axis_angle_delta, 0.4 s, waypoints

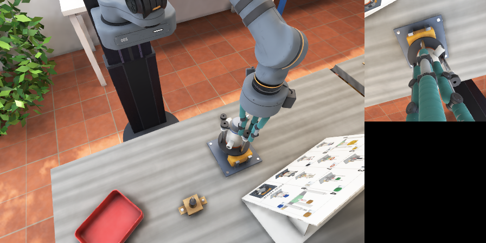R 636 212 1020, 0 -1 -100, 45 -89 1, 23. Base. Camera 894 -88 1581, -55 20 -81, 39 92 -4

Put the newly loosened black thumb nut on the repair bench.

position: 0.0 0.0 0.3; rotation: 0.01 0.01 1.00 25.1; gripper: 1.4
base: 0.0 0.0 0.0
